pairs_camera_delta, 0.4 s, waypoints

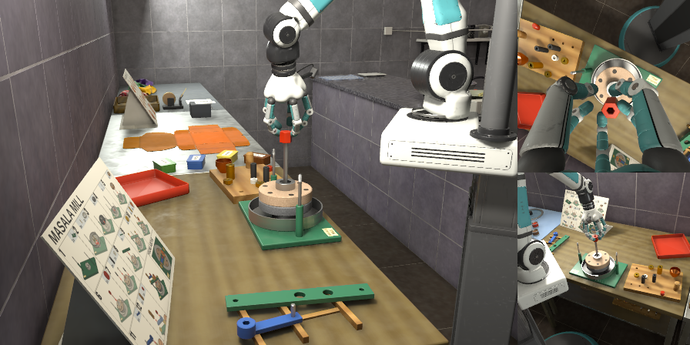R 74 -117 1257, 9 83 55, -26 55 -79, 43, tips 0 -28 146, 25 -8 145, 20 22 146, -20 23 147, -24 -8 145. Base. Camera 1375, -1 -95 -30

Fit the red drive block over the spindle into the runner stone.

position x=+2 y=+73 z=+25 rotation rx=-22.3 ry=-1.6 rz=+5.8 grip=-15 thumb thumb_x=+0 thumb_y=+1 thumb_z=+0 index index_x=+0 index_y=+1 index_z=+0 middle middle_x=-5 middle_y=-2 middle_z=-1 ring ring_x=+4 ring_y=-1 ring_z=-2 little little_x=+0 little_y=+1 little_z=+0
